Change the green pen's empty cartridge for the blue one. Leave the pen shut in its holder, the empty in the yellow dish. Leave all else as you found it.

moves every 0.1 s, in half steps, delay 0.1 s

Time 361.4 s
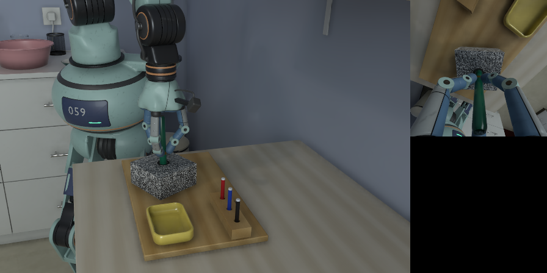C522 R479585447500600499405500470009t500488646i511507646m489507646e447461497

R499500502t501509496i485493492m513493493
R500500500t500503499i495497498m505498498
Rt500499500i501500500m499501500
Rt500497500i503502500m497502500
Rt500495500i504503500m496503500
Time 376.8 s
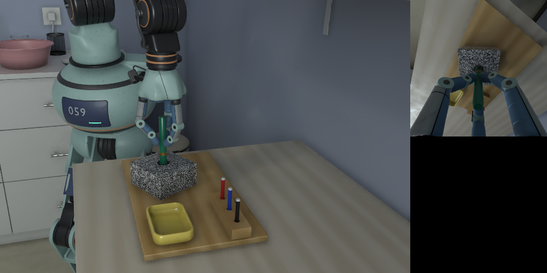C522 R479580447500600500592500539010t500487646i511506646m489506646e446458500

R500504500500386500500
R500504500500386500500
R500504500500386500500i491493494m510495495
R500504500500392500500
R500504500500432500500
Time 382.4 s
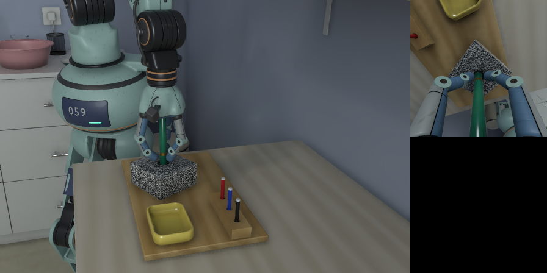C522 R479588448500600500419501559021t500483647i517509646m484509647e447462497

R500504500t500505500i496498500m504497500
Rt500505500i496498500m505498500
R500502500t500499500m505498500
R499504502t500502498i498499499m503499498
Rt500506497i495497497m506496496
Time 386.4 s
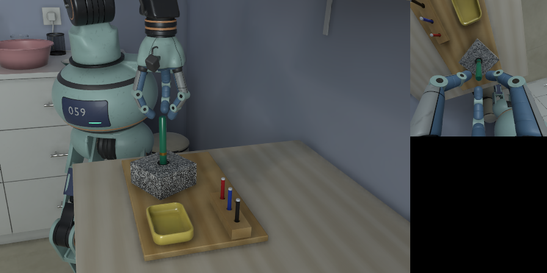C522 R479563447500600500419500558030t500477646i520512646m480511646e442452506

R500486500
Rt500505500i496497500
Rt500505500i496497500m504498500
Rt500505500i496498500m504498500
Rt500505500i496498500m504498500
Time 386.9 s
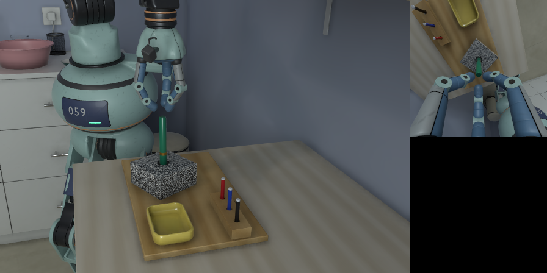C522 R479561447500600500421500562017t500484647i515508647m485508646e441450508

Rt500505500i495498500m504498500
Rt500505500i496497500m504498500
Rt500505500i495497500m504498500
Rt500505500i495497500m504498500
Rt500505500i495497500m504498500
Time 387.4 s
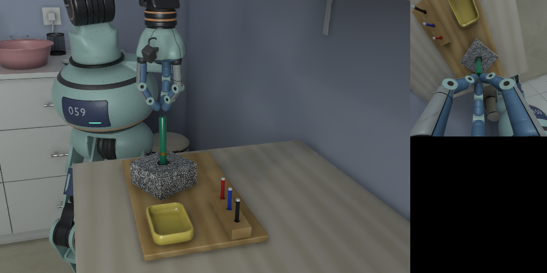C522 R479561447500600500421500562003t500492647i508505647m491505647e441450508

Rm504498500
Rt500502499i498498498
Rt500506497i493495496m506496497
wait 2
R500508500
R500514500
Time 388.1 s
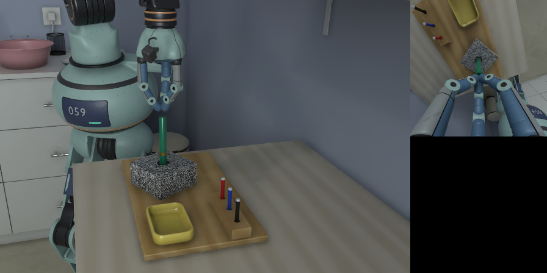C522 R479561447500600500421500562000t500494647i506504648m493504647e441450508

R500518500
R500520500i493496497
R500518500m505497497
R500516500t500505497i494496496
R499522502t500507496i491495494m508495495
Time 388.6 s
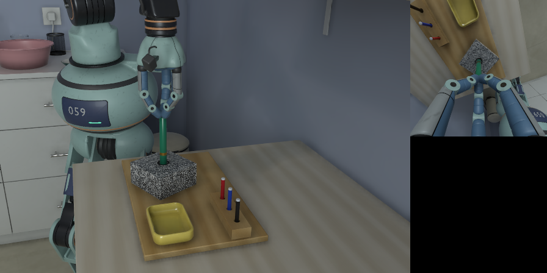C522 R479564447500600500421501562000t500494647i506504648m493504647e442452506

R501526503
R502530501t500508497i490494495
R500534500
R499534502
hold
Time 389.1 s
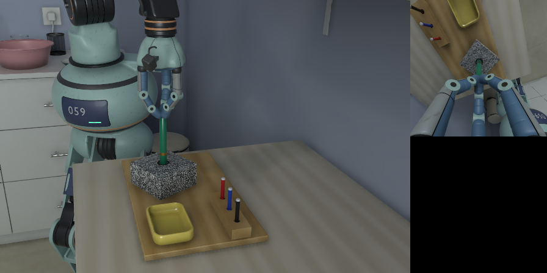C522 R479565447501600499421501562000t500495647i506505647m493505647e442452506

hold
R501536503503490503500
R499536502503480503500
R499534502502476501500
R501534503502478501500
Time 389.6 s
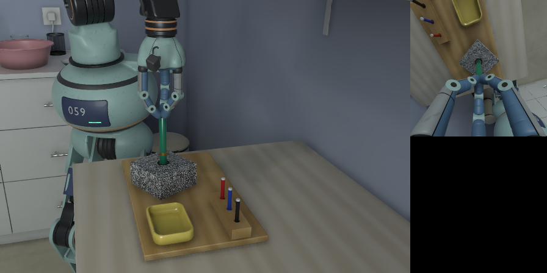C522 R479565447500600499416501554000t500495647i506505647m492505647e442452506

R499534502504486501500
hold
hold
hold
R501534503502490501500
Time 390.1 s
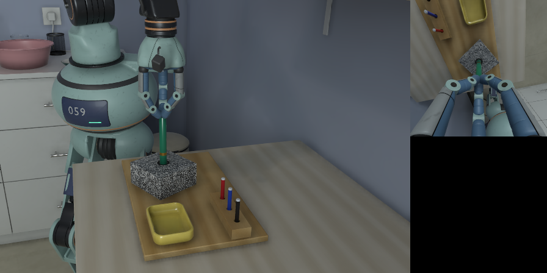C522 R479565447501600499412501547000t500495647i506505647m492505647e442452506

R501534503502480501500
R499534502501478503500
R499534502503478503500
R499534502504486501500
hold
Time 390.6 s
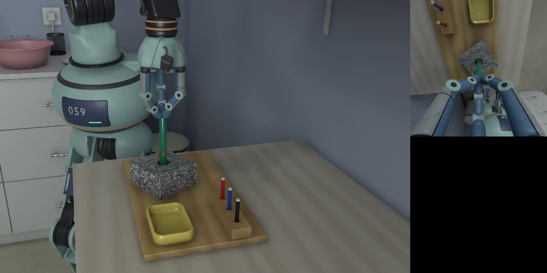C522 R480565447500600499405500532000t500495647i506506647m492505647e442452506

R499534504502498501500
hold
hold
R499534502504480501500
R499534502504460501500
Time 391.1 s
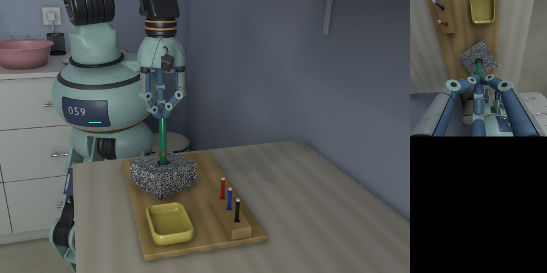C522 R479565447501600499404501529000t500495647i505506647m491504647e442452506

R499534502501454503500
R499534502501456503500
R499534502504472501500
hold
hold
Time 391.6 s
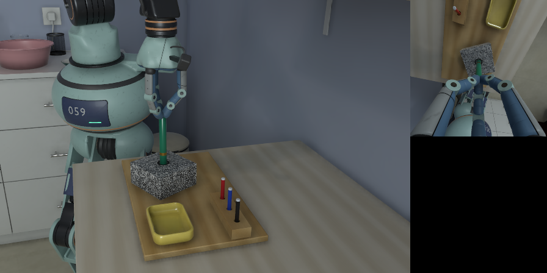C522 R480565447501600499400501497000t500495647i505506647m491505647e442452506

R499530504
R499522504
R499514502
R500506500
R500500500
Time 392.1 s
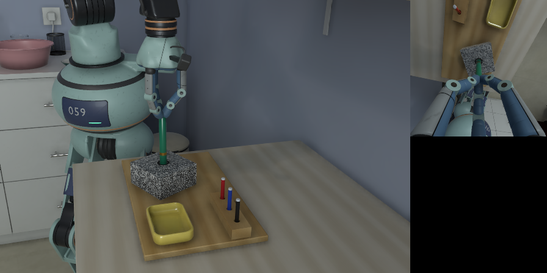C522 R479565447500600500400500497000t500495647i505506647m492504647e442452506

R501496503
R502496501
R503500499t500508496i490492494m509495495
R502506501t500509495i489492493m511494494
R502512501t500510495i488491492m512493493
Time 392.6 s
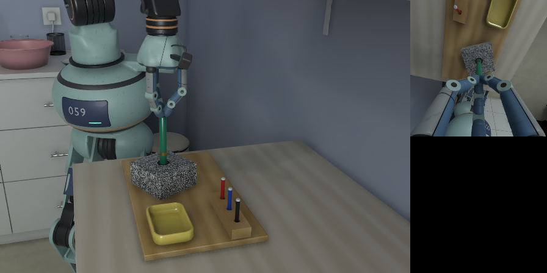C522 R480564447500600500400500497000t500495647i505505648m493504647e442452506

R502518501t500511494i487491491m513493492
R499524502i486490491m514492491
R499530502t500510495i489492494m511494494
R501534503t500504497i495497498m504498498
R501534503t500510494i489493493m511495494
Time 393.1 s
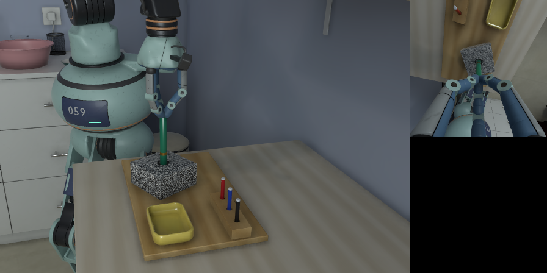C522 R480564447500600499400500497000t500494647i504504646m493503646e442452506

Rt500516491i483489489m517491489
Rt500517491i482489488m518491489
Rt500517490i481488487m519490488
Rt500518490i480488487m520490488
R501532503502498501500i480487486m520490487
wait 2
R499532502502470501500
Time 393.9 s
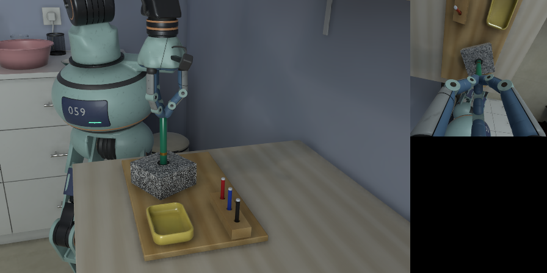C522 R480565447500600499400500496000t500494647i504504645m494503645e443452506

R501532503502442501500
R501532503504432501500
R500532504504436501500
R499532504503458499500
hold
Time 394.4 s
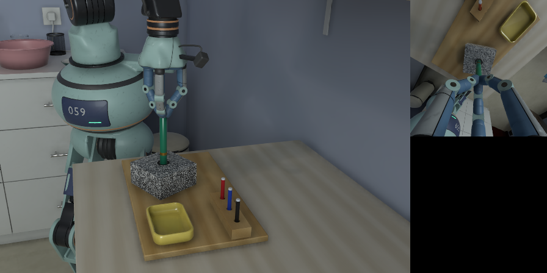C522 R480565447500600499412499453000t500494647i504504645m494503645e443452506

R499532502
hold
R501532503504494501500
R500532504504466501500
R499532504502438501500
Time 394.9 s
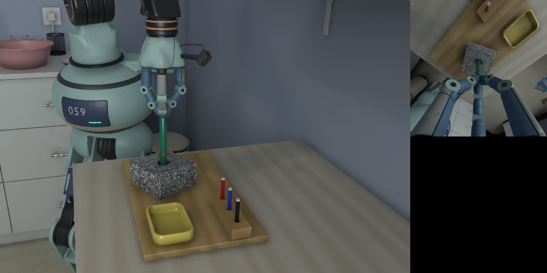C522 R480565447501600499416500445000t500494647i504504645m494503645e442452506

R499532504502426501500
R499532504504424501500
R499532504503422503500
R499532504502426501500
R499532504502454501500
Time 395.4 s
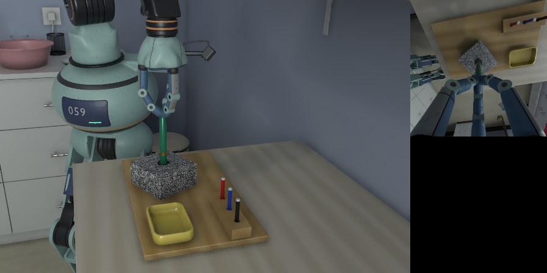C522 R480565448500600499467499406000t500494647i504504645m494503645e442452506

R497532503504484501500
R499532502504496501500
hold
hold
R499532504503460503500
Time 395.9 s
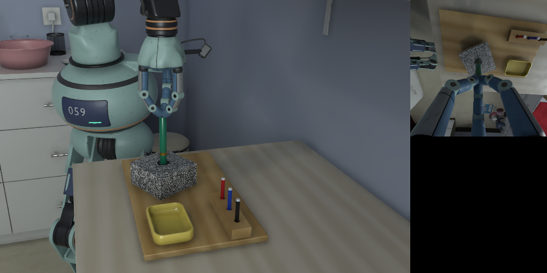C522 R480565448501600499487499401000t500495647i504504645m494503645e442452506

R497532503501422503500
R497532503502410501500
R497532503504408501500
R497532501503406503500
R497532501501412503500
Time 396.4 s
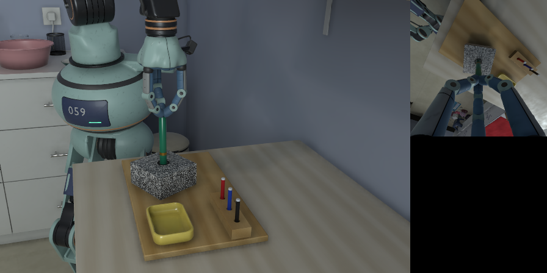C522 R480565448501600499547499412000t500495647i504504645m494503645e442451506

R497532501502446501500
R497532501504480501500
hold
hold
R497532501501454503500
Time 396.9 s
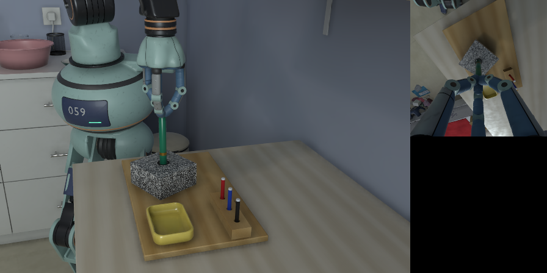C522 R479565448501600499579499439000t500495647i504504645m494503645e442452506

R497532501501408503500
R498532499502392501500
R498532499502390501500
R498532499501390503500
R499534497501398503500
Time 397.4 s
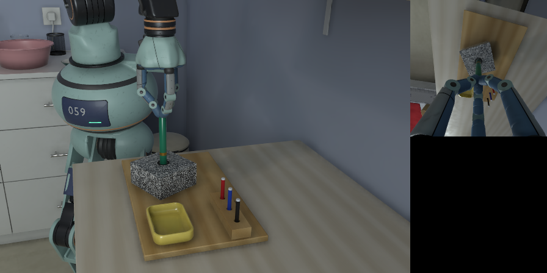C522 R479565448501600499600499508000t500495647i504504645m494503645e442451506

R499534497501436503500
R498534499502476501500
hold
hold
R500534500501456503500
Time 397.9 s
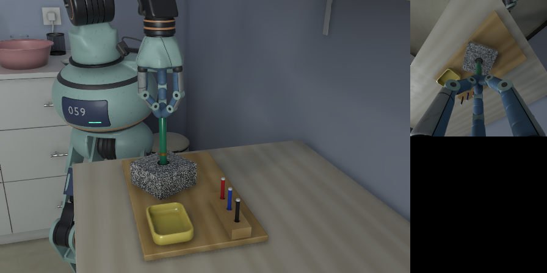C522 R479565447501600499584500554000t500495647i504504645m494503645e442452506

R500534500501410503500
R501534498501394503500
R501534498501392503500
R502534501502390501500
R502534501502398501500
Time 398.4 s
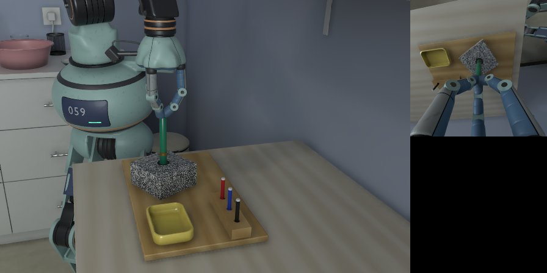C522 R479564447500600499527501596000t500494647i504504645m494503645e442452506

R500534500501436503500
R500534500501478503500
R502534501
hold
R500532500t500517490i481488487m519490488
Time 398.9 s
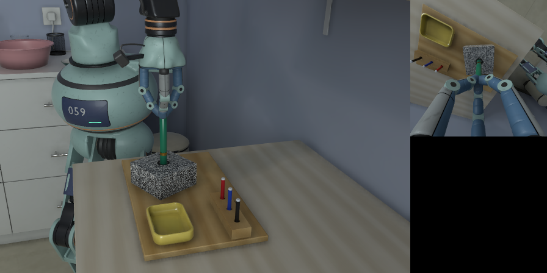C522 R479564447500600499479501598000t500494647i504504645m494503645e442452506

R500526500t500515492i483489490m517491490
R501516503t500514493i485490491m515492492
R501506503t500513493i486490492m514493492
R501496503t500513493i486491492m513493492
R501488503t500512493i487491492m513493492
R500482500500506500500t500512494m513493493
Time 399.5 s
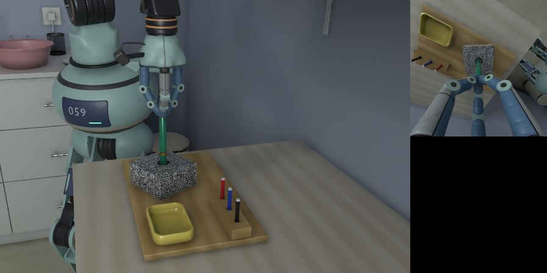C522 R479563447500600500479500598000t500494647i505504647m493503646e442451507

R500488500500542500500t500505496i493495495m507497496
R500496500500580500500t500492499i506502499m496503499
R500500500500596500500t500484499i514507500m488508500
R500502500500598500500t500485500i514507501m488508501
R500502500500600500500i510506501
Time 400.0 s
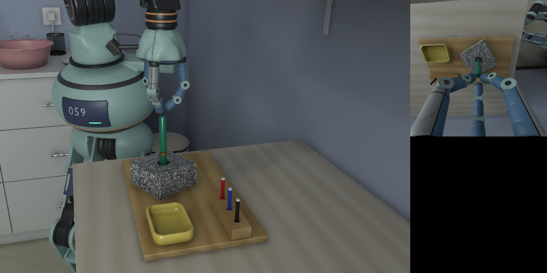C522 R479561447500600500536500593015t500483646i513508646m487508646e441450508

R500502500500600500500t500497500
R500500500500600500500
R500500500500600500500
R500500500500600500500
R500502500500600500500
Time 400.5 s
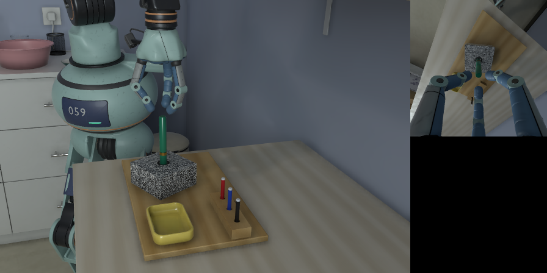C522 R479561447500600500597500524029t500477646i520512647m480511647e441450507

R500502500500598500500
R502502501500594500500
R502502501500570500500
R500504500500546500500
R500508500500548500500
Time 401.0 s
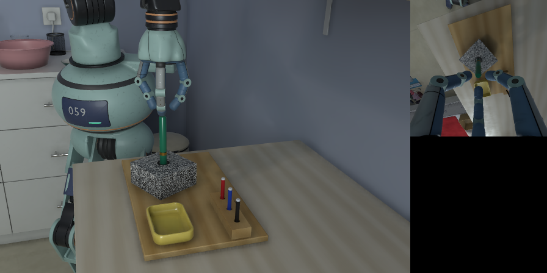C522 R480562448500600500586500448029t500477646i520512647m480511647e441451507

R500514500500566500500
R500516500500582500500
R499516502500592500500
R499518502500594500500
R500518500500594500500
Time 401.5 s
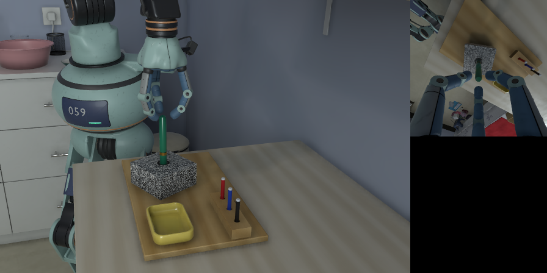C522 R479565448500600500531500405029t500477646i520512647m480511647e442452506

R500518500500596500500
R500516500500596500500
R500516500500594500500
R500518500500594500500
R500518500500594500500
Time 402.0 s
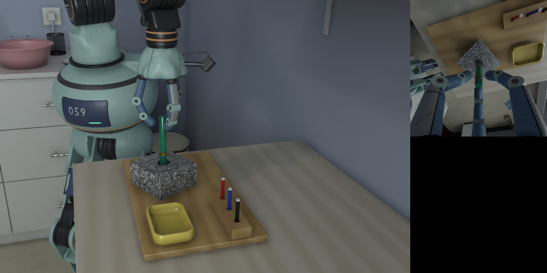C522 R480570447500600500445500417029t500477646i520512647m480511647e443454504

R500516500500594500500
R499516502500594500500
R499516502499594502500
R500516500499594502500
R500518500498594499500
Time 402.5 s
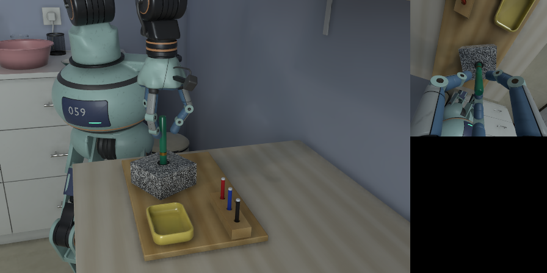C522 R479575448500600500400500491029t500477646i520512647m480511647e444456502

R500516500498586499500
R500514500500576500500
R500510500500556500500
R500506500500536500500
R500502500500516500500
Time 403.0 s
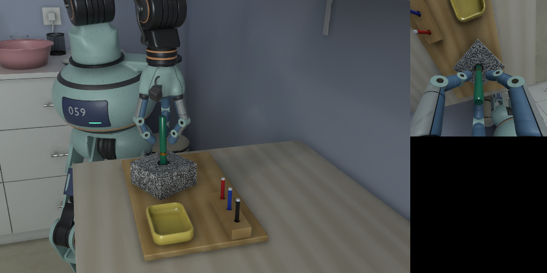C522 R479578447500600500417500556029t500477646i520512647m480511647e445457501

R500500500500504500500
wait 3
R500502500t500505500i495497500m505497500
R500504500
R500506500t500505500i495497500m505497500
R500506500t500505500i495497499m505497499
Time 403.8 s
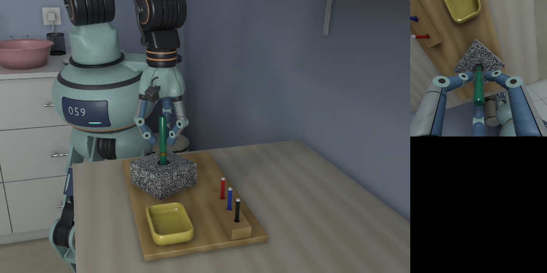C522 R479579448500600500419500559022t500481647i517510647m483509647e445458500

R500506500t500505500i495497499m505497499
R500504500t500505500i495497500m505497500
R500504500t500501500i499499500m501500500
R500506500t500504498i494496497m506497497
R500508500t500508495i489493493m511494493
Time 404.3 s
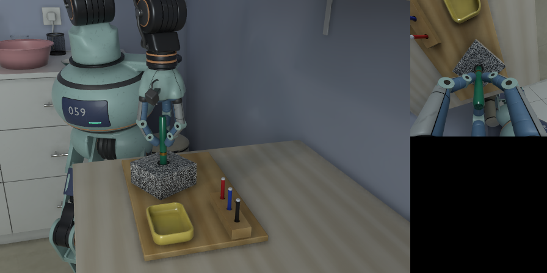C522 R479580447500600500419500559012t500486647i512508647m488507647e446458500

R500508500t500511494i486492491m513492491
R500508500t500510495i487492492m512493493
R499508502500492500500
R499508502500454500500i488492493
R500506500502410501500
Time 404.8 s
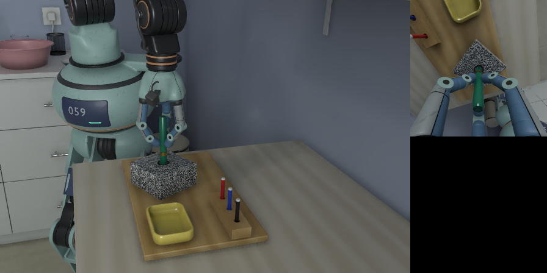C522 R479581448500600500418500557010t500486646i511507646m490506645e446458500

R500506500502390501500
R500506500500386500500
R500506500500384500500
R500506500500384500500i490491493
R500506500500384500500
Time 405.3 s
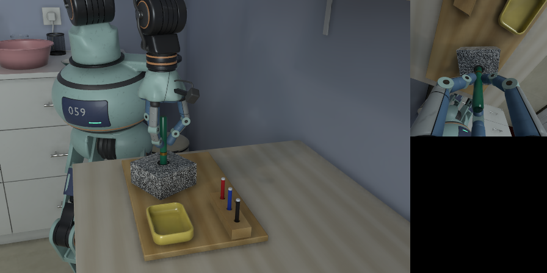C522 R479581447500600500406500466009t500487646i510508646m489505646e446459500

R499506502500384500500
R499506502502386501500
R500506500502384501500
R500506500500386500500
R500506500500384500500i490490493m513496493
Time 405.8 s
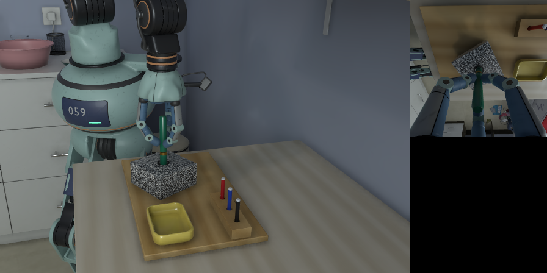C522 R479581447500600500485500401009t500487646i511507645m489505646e446459500

R499506502500384500500
R500506500500384500500
R500506500502386501500
R499506502502386501500
R499506502500386500500
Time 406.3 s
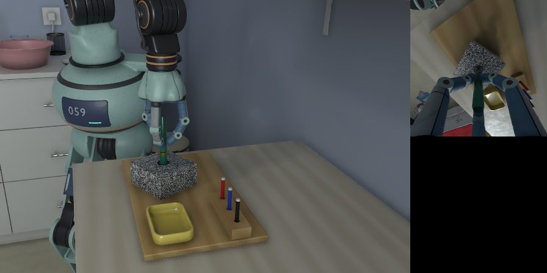C522 R479580447500600500580500440009t500487646i511506645m489506645e446459499

R500506500500386500500
R500506500500386500500m512495494
R500506500500384500500
R499506502500386500500
R499506502500384500500
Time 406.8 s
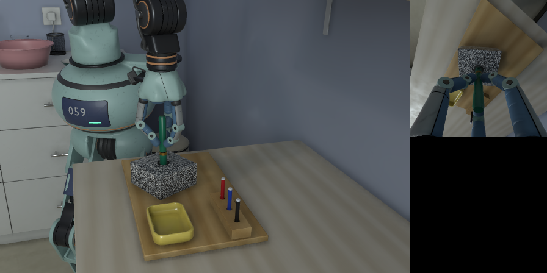C522 R479580447500600500591500542009t500487646i511506645m489506645e446459500

R499506502500384500500
R500506500502384501500
R500506500502384501500
R500506500500394500500
R499506502500432500500i489492494
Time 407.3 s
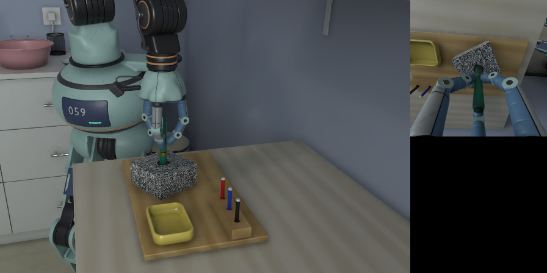C522 R480580447500600500506500600009t500487646i511506645m489506645e446459499

R499506502500476500500
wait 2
R500504500
R500502500t500508496i492493495m509496496
R500502500500498500500t500503499i497498499m503499499
Rt500499500i501500500m499500500
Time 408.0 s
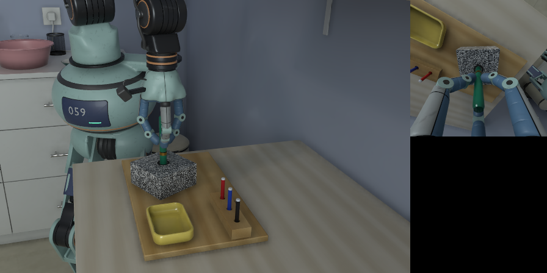C522 R480580448500600500477500597010t500487646i511507646m489506645e446458500

Rt500497500i503501500m498501500
R500502500500508500500t500495500i504502500m496503500
R500502500500548500500t500492500i507504500m493505500
R500500500500590500500
R500498500500610500500
